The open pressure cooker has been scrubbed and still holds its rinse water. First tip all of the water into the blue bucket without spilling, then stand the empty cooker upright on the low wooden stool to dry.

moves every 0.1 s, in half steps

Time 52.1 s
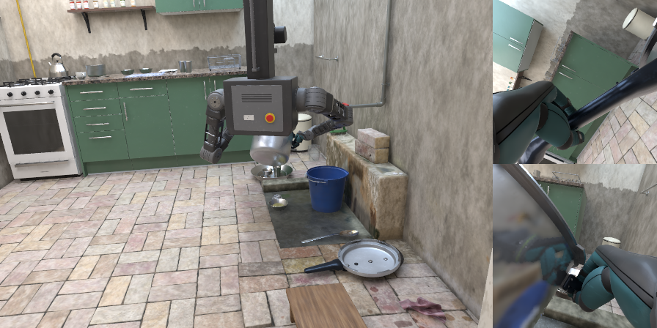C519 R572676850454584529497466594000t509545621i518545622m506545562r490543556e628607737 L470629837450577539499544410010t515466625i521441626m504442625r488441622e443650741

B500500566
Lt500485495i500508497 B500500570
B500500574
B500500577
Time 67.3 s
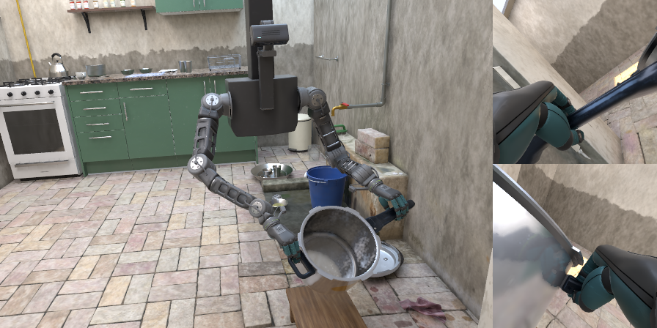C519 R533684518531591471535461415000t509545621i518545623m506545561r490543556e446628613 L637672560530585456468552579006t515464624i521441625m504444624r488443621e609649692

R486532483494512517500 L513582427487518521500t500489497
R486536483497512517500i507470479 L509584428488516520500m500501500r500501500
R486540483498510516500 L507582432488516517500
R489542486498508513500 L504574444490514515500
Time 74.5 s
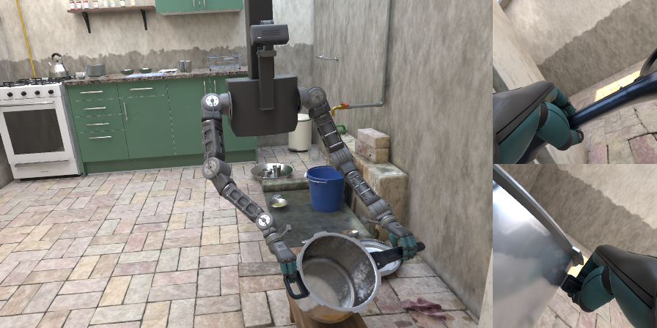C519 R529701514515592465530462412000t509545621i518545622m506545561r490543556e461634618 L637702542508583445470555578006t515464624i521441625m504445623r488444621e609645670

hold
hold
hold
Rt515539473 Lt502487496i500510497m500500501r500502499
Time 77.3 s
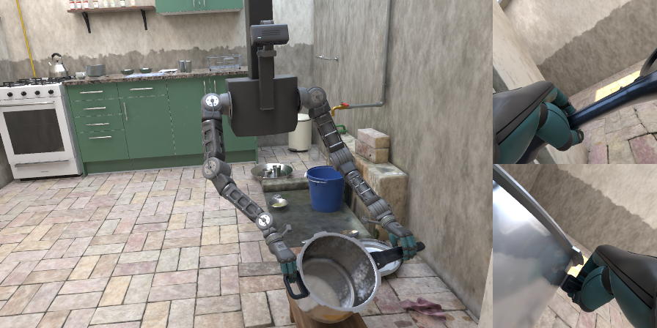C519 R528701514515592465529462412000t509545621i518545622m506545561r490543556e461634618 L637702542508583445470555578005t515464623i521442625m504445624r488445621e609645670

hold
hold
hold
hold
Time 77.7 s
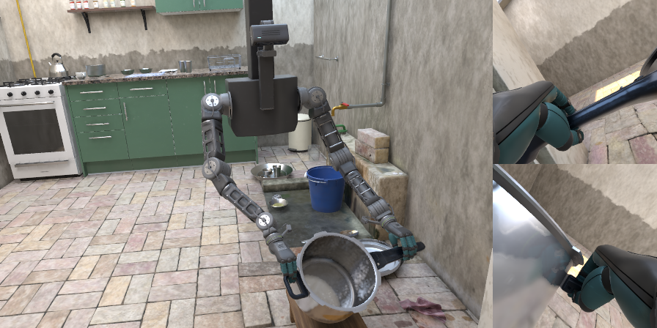C519 R528701514514592465529462412000t509545621i518545622m506545561r490543556e461634618 L637702542508583445470555578005t515464623i521442625m504445624r488445621e609645670

hold
hold
hold
hold
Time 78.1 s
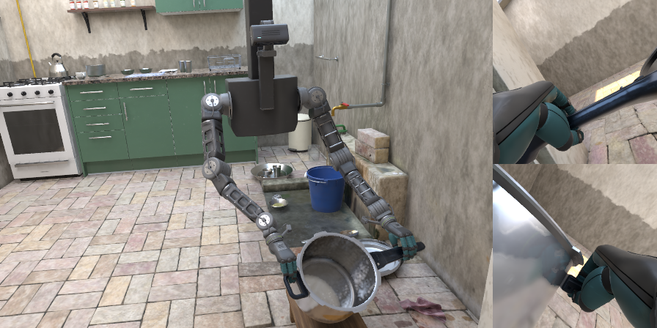C519 R528701514514592465529462412000t509545621i518545622m506545561r490543556e461634618 L637702542508583445470555578005t515464623i521442625m504445624r488445621e609645670

hold
hold
hold
hold
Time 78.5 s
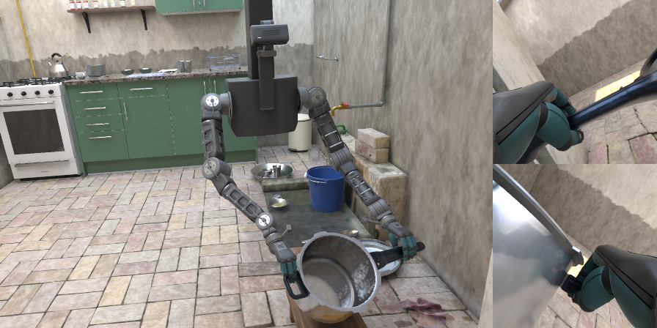C519 R528701514514592465529462412000t509545621i518545622m506545561r490543556e461634618 L637702542508583445470555578005t515464623i521442625m504445624r488445621e609645670

hold
hold
hold
hold
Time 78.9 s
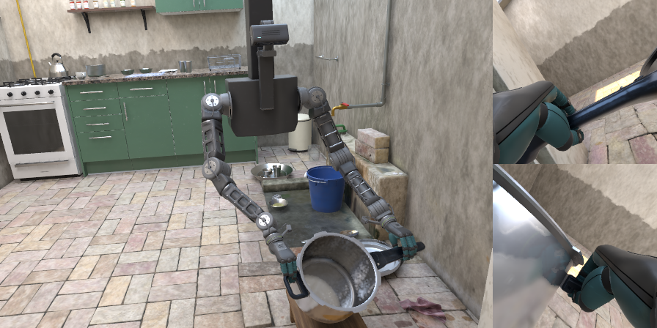C519 R528701514514592465529462412000t509545621i518545622m506545561r490543556e461634618 L637702542508583445470555578005t515464623i521442625m504445624r488445621e609645670

hold
hold
R502496493500500500500 L505496487500502500500
R503498489497502500500 L506498478
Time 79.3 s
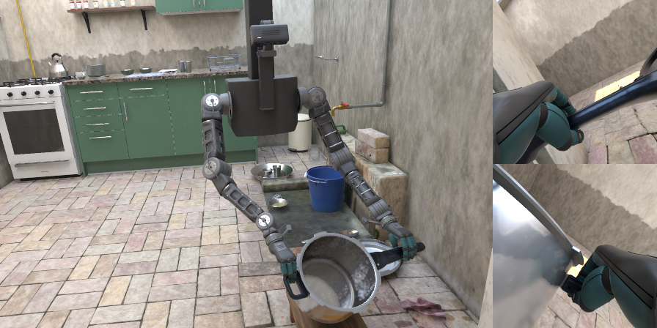C519 R528702514514592464529462412000t509545621i518545622m506545561r490543556e462634618 L637702541508583444471555578005t515464623i521442625m504445624r488445621e609645669

R503504486497504500500 L511502465499504499500
R503506483496504498500 L512506458496506498500
R502508482496504498500 L514506454496508498500
R503510483494506500500 L512506455497508500500
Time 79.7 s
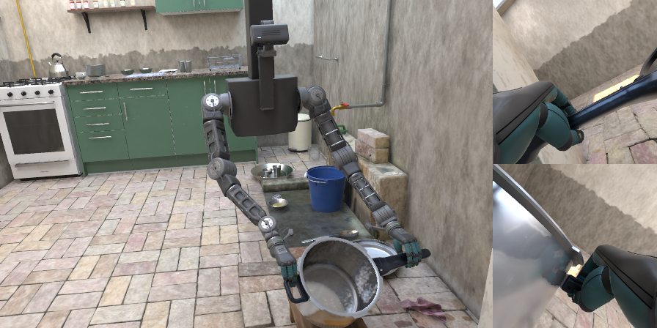C519 R529704512514591460524458413000t509545621i518545622m506545561r490543556e467634619 L639704534506581441475558577005t515464623i521442625m504445624r488445621e609641659

R503508486496506501500 L511504459497508500500
R502508487497504500500 L512504466t500484495m501502499r500502499
R500512492t515539472 L506506472500504500500
R498514504500500500500 L502506487500504500500t499488496i500509497m500501500r500500501
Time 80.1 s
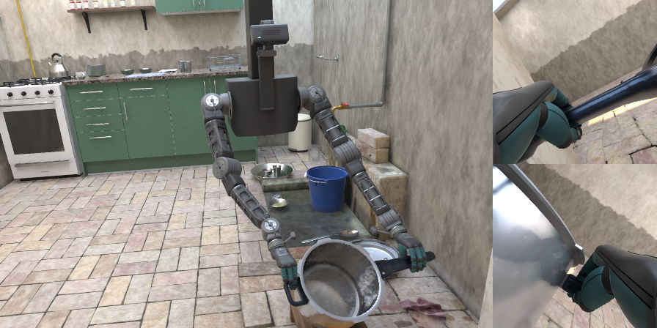C519 R528705510513590457521456413000t510546620i518545622m506546561r490543556e473633619 L640705527504579439478560577000t515457622i520446623m505447623r488447620e608631644

R500514520499500501500 L498508504500504500500t499494498r500499501
R498516535 L497514528501502499500t500497499i500504499m500499501
R493518548 L492512544t500499500i500502500
R490522554 L488512548500500500500t500501501i500500501m500498501
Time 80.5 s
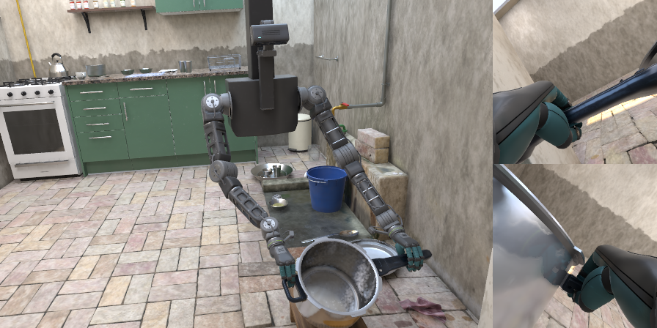C519 R527706516512589456520454413000t510546620i518545622m506546560r490543556e468638624 L639707533504579439479560577000t514459622i521447623m504446624r488446621e609636651

R492520549 L491508542t501502501i500499501
R493516539500498500500e474520525 L492506535i500498501
R495514532e477518522 L492504530t501501500i500498500r500499500
R494514534e477518522 L492506530t501499500m500499501
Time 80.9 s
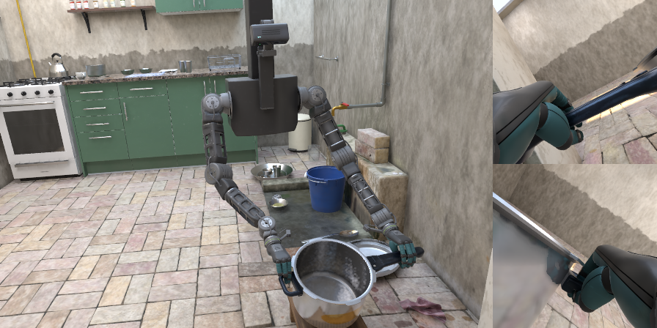C519 R525710525512589455520454414000t509546620i518545622m506545559r490543556e462643631 L637709541503579438479561577005t514464624i521444624m504445624r488445621e610642663

R493514539e478520524 L491510534500500500500t501499500i500498501
R492516541e480518522 L491514539500500500500t501500500i500498501m500497501r500496501
R491518539e481516521 L489514538t501502500i500496501m500495500r500494501
R491526534501498501500e485514522 L491516534500500500500i500497500
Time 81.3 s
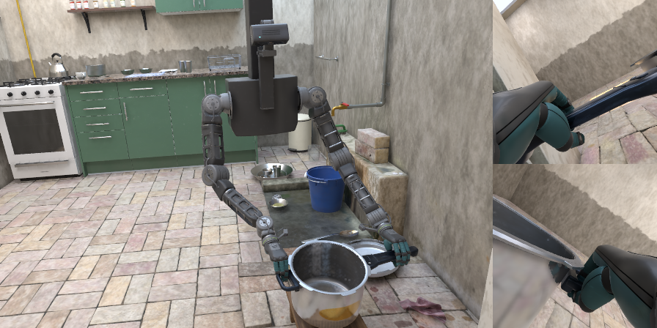C519 R523714534512589455520454414000t509545620i518545622m506545559r490543556e458646637 L635713550503578438479561576013t514469625i521441625m504441625r488441622e608646671

R494526531e488512522 L491516531t501501500i500496500m500496500r500496500
R492526530e487512521 L491520531500500500500t502500499i500496500m500497500r500496500
R491524531 L489520529t502500499m500496500r500496500
R492520527 L492518524t502501499i500496500m500496500r500495500
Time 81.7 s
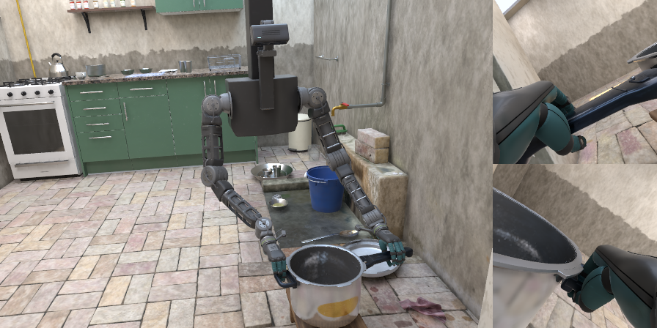C519 R522719541512588455520453414000t509545620i518545622m506545559r490543556e456649643 L633717557504578437480562576023t515474625i521436625m504436625r488436622e606648677

R494516517501496501500 L495512515t501500499
R494514508 L498508507m500498500
hold
Lt499499501
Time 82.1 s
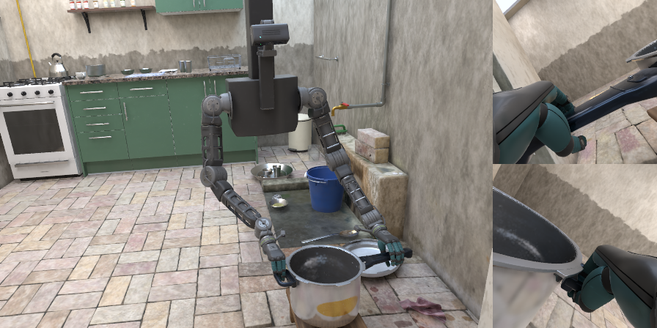C519 R522719541512588454521452415000t509546620i518545622m506545559r490543556e454649645 L633718558504578437479562576024t516473624i521434625m504434625r488433622e605649679

hold
L498502504500500500500
hold
hold
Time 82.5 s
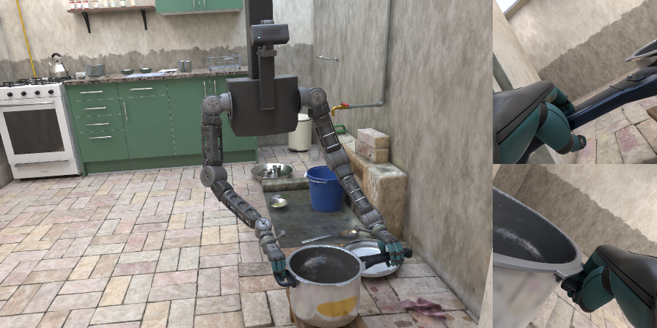C519 R522719541512588454521453415000t509546620i518545622m506545559r490543556e454650644 L633719558504578437480562576024t515472625i521434625m504434625r488433622e605649679

hold
hold
L497502506
L497504508
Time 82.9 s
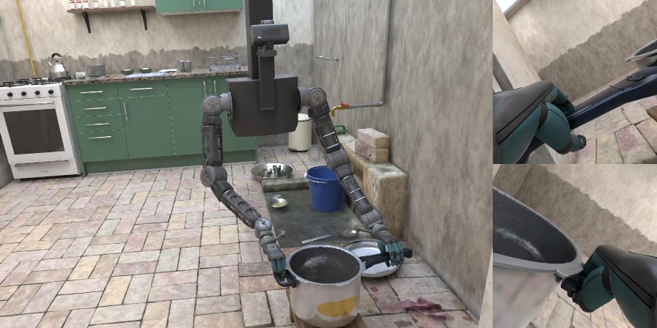C519 R522719541512588454521453415000t509546620i518545622m506545559r490543556e454650644 L633719558504578437480562576024t515472625i521434625m504434625r488433622e605649679

hold
hold
hold
hold
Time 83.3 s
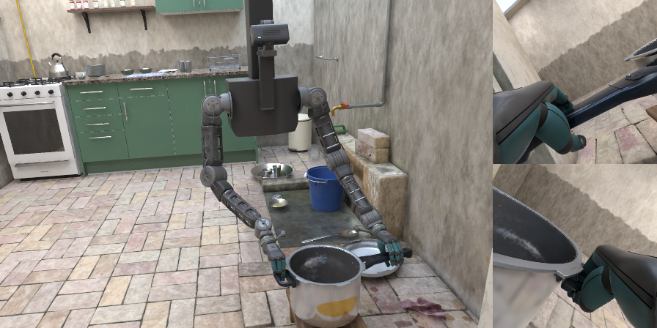C519 R522719541512588454521453415000t509546620i518545622m506545559r490543556e454650644 L632719558504578437479562576024t515472625i521433626m504434625r488433622e605649680

hold
hold
Rt515539472i506474483m500500504
hold
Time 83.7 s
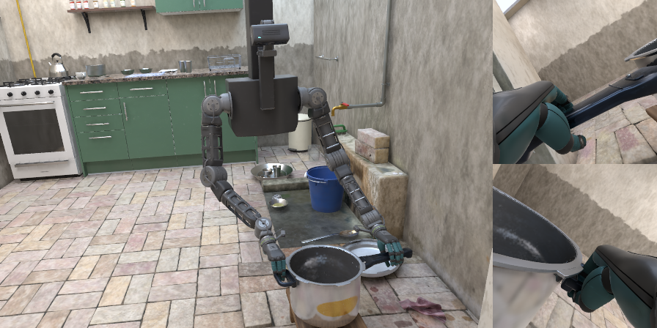C519 R522719541512588454521453415000t509546620i518545622m506545559r490543556e454650644 L632719558504578437479562576024t515472625i521433626m504434625r488433622e605649680

Li500501500
hold
hold
hold
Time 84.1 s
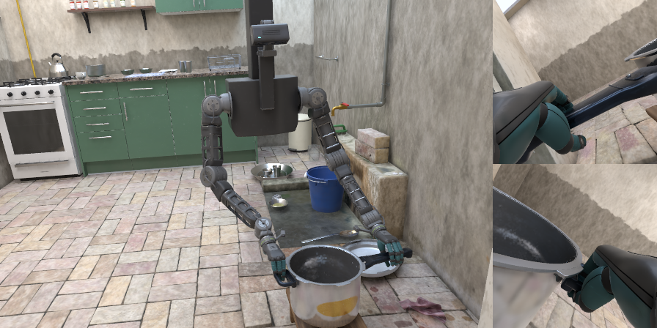C519 R522719541512588454521453415000t509546620i518545622m506545559r490543556e454650644 L632719558504578437479562576024t515472625i521433626m504434625r488433622e605649680

hold
Li500502499
hold
hold
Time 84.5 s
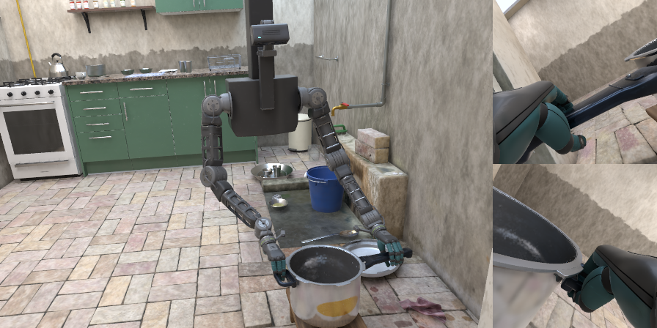C519 R522719541512588454521453415000t509546620i518545622m506545559r490543556e454650644 L632719558504578437479562576023t515472625i521434625m504434625r488433622e605649680

hold
hold
hold
hold
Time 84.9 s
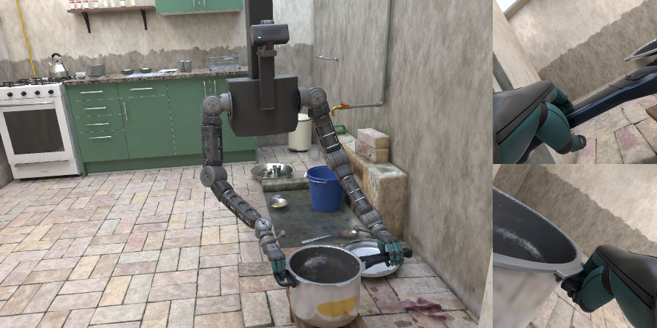C519 R522719541512588454521453415000t509546620i518545622m506545559r490543556e454650644 L632719558504578437479562576023t515472625i521434625m504434625r488433622e605649680

Li501500500
R498498504500500500500 Li501500501
hold
hold
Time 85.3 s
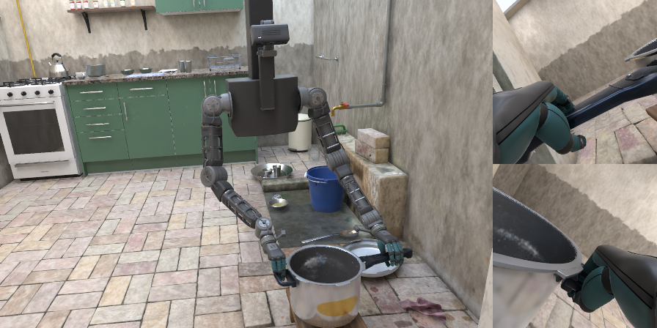C519 R522719542511588453520452415000t509546620i518545622m506545559r490543556e455650645 L633719559504578437479562576024t515472625i522433626m504434625r488433622e605649680

Li499501500
hold
Li499502499
R499498501503498500500
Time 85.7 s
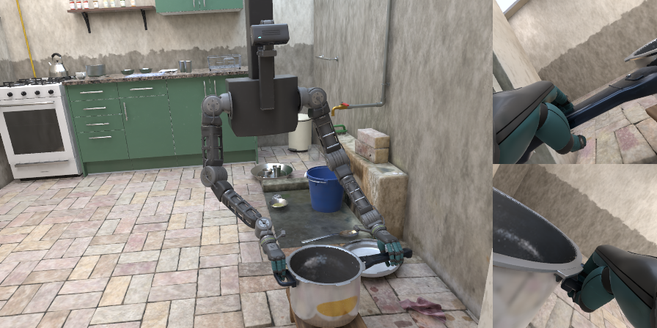C519 R522719541511588453521452415000t509546620i518545622m506545559r490543556e455650645 L632719559504578437479562576024t515472625i521433626m504434625r488433622e605649680

R499498501500500500500t514538471i507475483
R499498501i507475484
Rt514537471i507476485
Rt514537471i507477486
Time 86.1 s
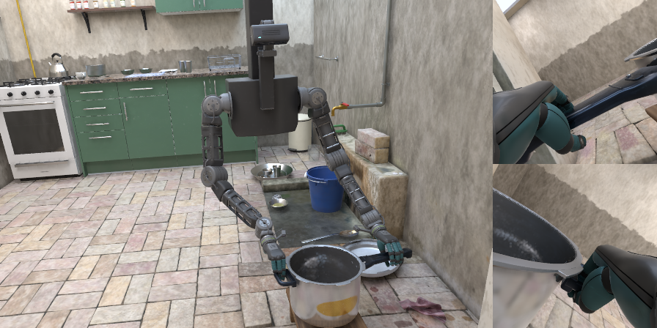C519 R522719542511587453520451415000t509546619i518545622m506545559r490543556e455650645 L632719559504578437479562576023t515472625i521434625m504434625r488433622e605649680

Rt513534474i508479487m500500502 Lt500501500i501500500m500499500
R497502500t505517489i503490495 Lt500513500i500486500m500487500r500488500
Rt497496499i503503502m500500501 Lt500517499i500479499m500483500r500487500
Rt497494499i503506502 Li500482500r500487500
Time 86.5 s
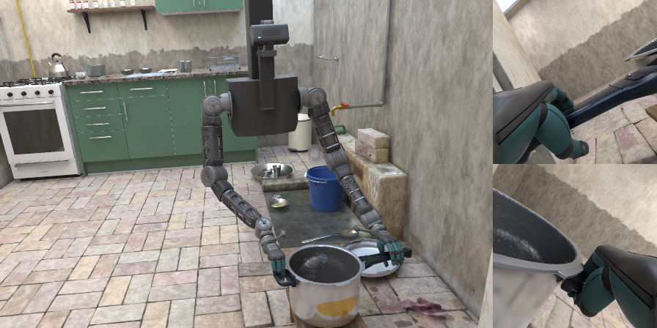C519 R521719541511587453520451415000t507543618i518547623m506546560r490543556e455650645 L632719559504578437479562576050t515485625i521419625m504420625r488422622e605649680

Rt498493500i503508502 L500500500t500508500i500493500r500492499
Rt502484503i500517502m500500503r500499503 Lt500503500i500501500
Rt505481504i496528502m500498505r500499505 Lr500498500
Rt506484504i494528500m500499510r500499505
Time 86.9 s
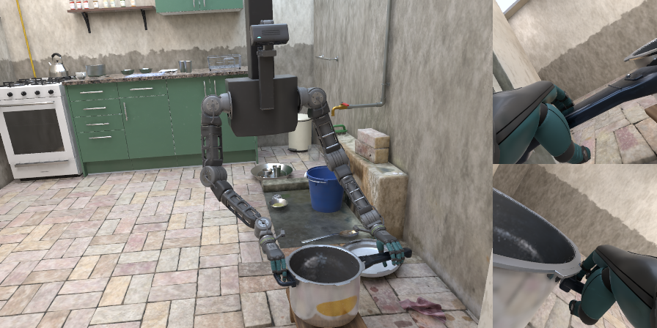C519 R521719542511588453520452415015t509526621i518569626m506545563r490542560e454650645 L632719559504578437479562576058t515490624i521417625m504417625r488416622e605649680

Rt505490503i494522498m500498514r500499505
Ri497508499m500499511r500499505
Rt502498501i500496501m499499513r500499504
R497506503503498500500i502492502m499501512 L500492503
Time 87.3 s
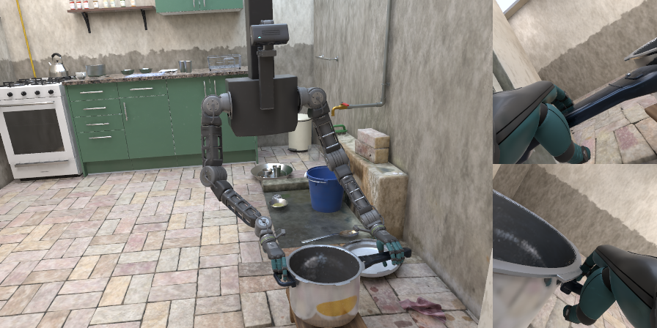C519 R522718542512588453521452415026t513519623i514579625m506541571r490540565e454650645 L632719559504578437479562576058t515490624i521417625m504417625r488416622e605649680

R494504508506498500500m499502512 L501482510
R491488517t501501500i501496500m500504511 L501468524
R488464525t501501501i499497500m500504510 L499452537
R487432532t501501501m500502506 L497434549
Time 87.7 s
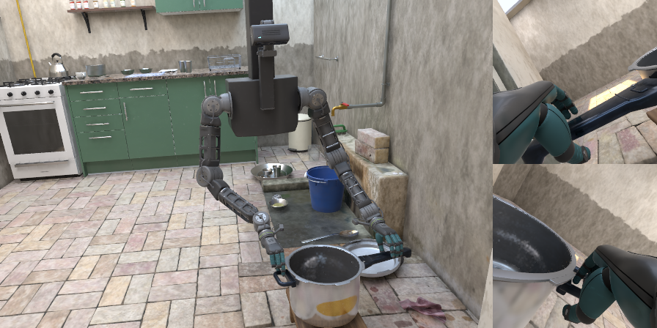C519 R520712546512589455521453414025t514520624i515574626m506545583r490540566e449650648 L632712565504578437480562576058t515490624i521417625m504417625r488416622e607650689

R485408542m500499497 L497418558
R486396546m500499495e432492518 L497408561
R489396544m500499494e437488513 L496402556
R492408532e452488507 L498414544
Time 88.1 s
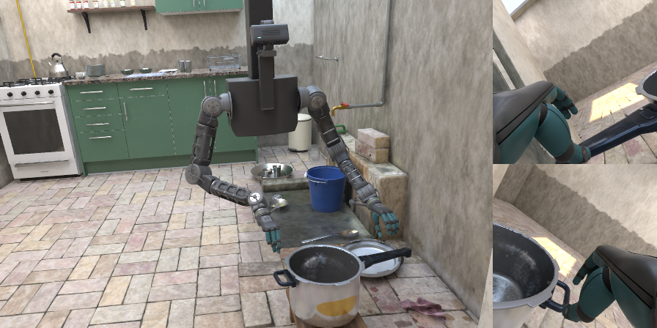C519 R518692555512589455521454414023t514520625i515573626m506544579r490540566e436649652 L631693577504578438479562576058t515490624i521417625m504417625r488416622e612646709

R495428521i500501500m500499498e469492505 L498434530
R495458513m500499498 L500460517
R497482506m500499498
Rm500500498
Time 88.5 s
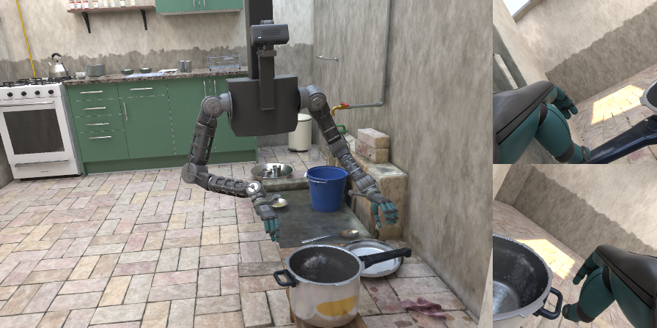C519 R517684558512589455521454414023t514520625i515573626m506543576r490540566e431648653 L631686580504578438479562576058t515490624i521417625m504417625r488416622e615643716

hold
Rm500500499
Rm500500499 L500500500
hold
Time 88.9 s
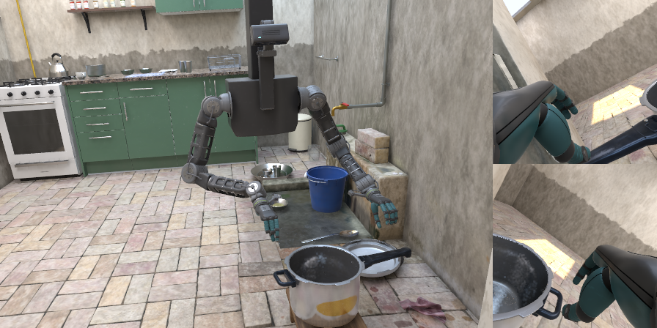C519 R517684557512589455521454414023t514520625i515574626m506543575r490540566e431648653 L631686580504578437480562576058t515490624i521417625m504417625r488416622e615643716

L501500499
L503500497
hold
hold
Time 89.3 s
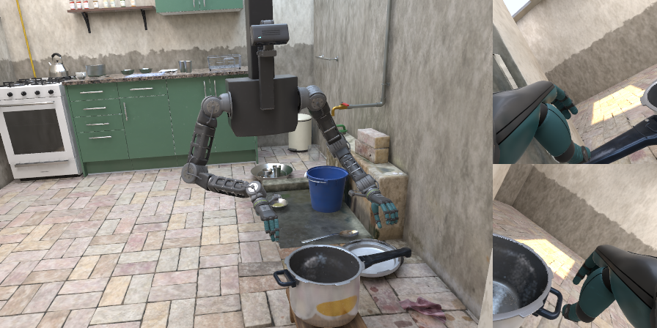C519 R517684557512589455521454414023t514520625i515574626m506543575r490540566e431648653 L632686580504578437480562576058t515490624i521417625m504417625r488416622e615643715

hold
hold
hold
hold
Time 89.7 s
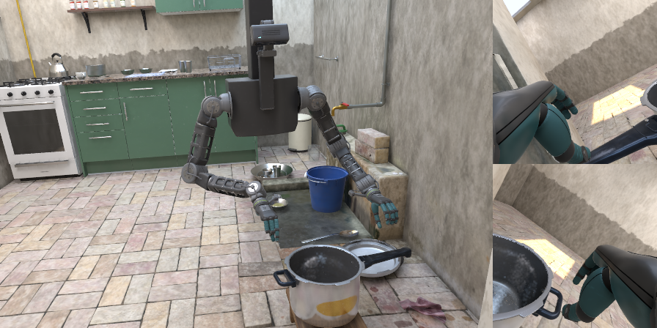C519 R517684557512589455521454414023t514520625i515574626m506543575r490540566e431648653 L632686580504578437480562576058t515490624i521417625m504417625r488416622e615643715

hold
hold
hold
hold
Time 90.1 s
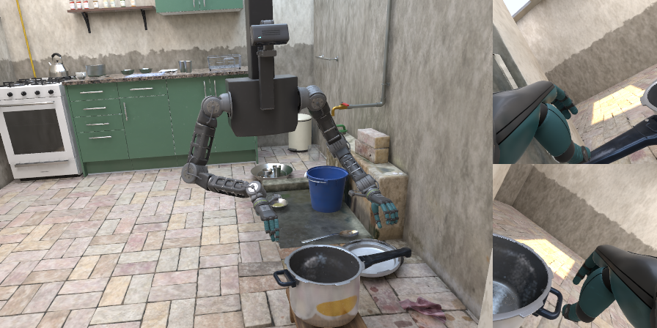C519 R517684557512589455521454414023t514520625i515574626m506543575r490540566e431648653 L632686580504578437480562576058t515490624i521417625m504417625r488416622e615643715

hold
hold
hold
hold
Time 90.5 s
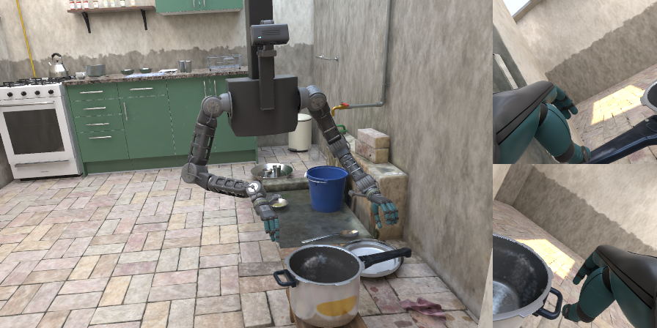C519 R517684557512589455521454414023t514520625i515574626m506543575r490540566e431648653 L632686580504578437480562576058t515490624i521417625m504417625r488416622e615643715

hold
hold
hold
hold
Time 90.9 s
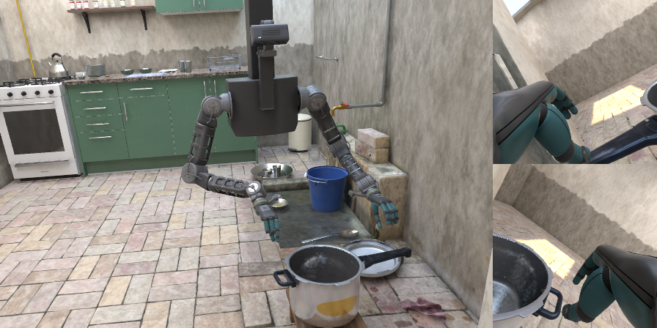C519 R517684557512589455521454414023t514520625i515574626m506543575r490540566e431648653 L632686580504578437480562576058t515490624i521417625m504417625r488416622e615643715

done
